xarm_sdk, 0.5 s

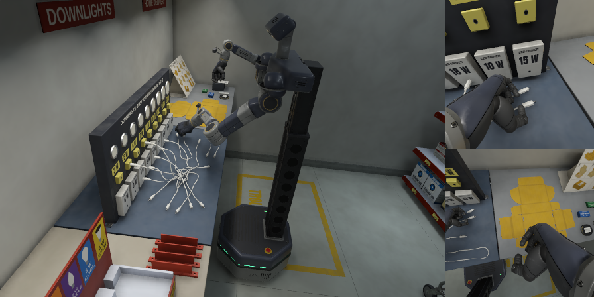R 356 -386 302, -27 51 -82, 69 -49 -53, 10, tips 17 29 106, 18 65 108, 6 43 75, -10 41 66, -21 39 59. L 540 -141 29, 9 -46 -88, -98 -21 0, 10, tips 18 -29 106, 17 -65 108, 7 -44 74, -10 -40 66, -21 -39 59. Base. Camera 227 1400 850, 3 -86 -50, -99 -8 8
right.set_servo_cartesian([356.3, -386.3, 302.2, -147.0, -12.6, 46.7])
right.set_gripper_position(85)
right.move_thumb(17.3, 29.4, 106.1)
right.move_index(17.7, 64.9, 107.6)
right.move_middle(6.1, 43.1, 74.6)
right.move_ring(-9.6, 40.6, 65.9)
right.move_little(-21.1, 39.0, 59.4)
left.set_servo_cartesian([539.8, -141.2, 28.8, 179.7, -28.0, -77.9])
left.set_gripper_position(91)
left.move_thumb(17.5, -29.4, 106.1)
left.move_index(17.4, -65.4, 107.6)
left.move_middle(6.6, -43.9, 73.9)
left.move_ring(-9.8, -39.7, 66.0)
left.move_little(-21.1, -39.2, 59.4)
base.move(0.0, 0.0, 0.0)

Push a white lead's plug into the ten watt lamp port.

right.set_servo_cartesian([356.4, -386.8, 302.0, -147.0, -12.6, 46.7])
right.set_gripper_position(84)
right.move_thumb(17.5, 29.9, 105.6)
right.move_index(17.1, 64.7, 107.9)
right.move_middle(6.0, 43.2, 74.2)
right.move_ring(-10.2, 40.5, 65.5)
right.move_little(-20.8, 39.0, 59.4)
left.set_servo_cartesian([537.3, -156.9, -2.0, 179.8, -27.9, -78.3])
left.move_thumb(16.7, -29.1, 106.2)
left.move_index(16.9, -65.8, 107.8)
left.move_middle(6.6, -44.0, 74.1)
left.move_ring(-9.9, -40.1, 65.5)
left.move_little(-20.9, -39.1, 59.3)
base.move(0.1, 0.0, 0.0)
